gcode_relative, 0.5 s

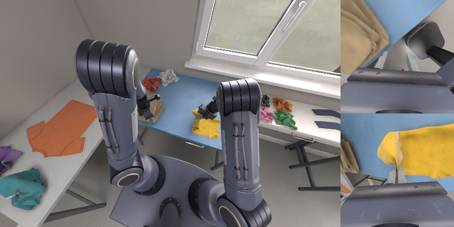R 496 -35 883, 0 35 -94, 0 -94 -35, 4. L 359 266 942, 6 -6 -100, -71 -70 0, 51. Base. Camera 40 24 1555, 53 18 -83, 32 -95 0

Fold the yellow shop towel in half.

T1 G91 G1 X2.7 Y-43.2 Z-4.2 A8.4 B-0.2 C-0.2 S3.5
T2 G91 G1 X0.0 Y-0.3 Z0.1
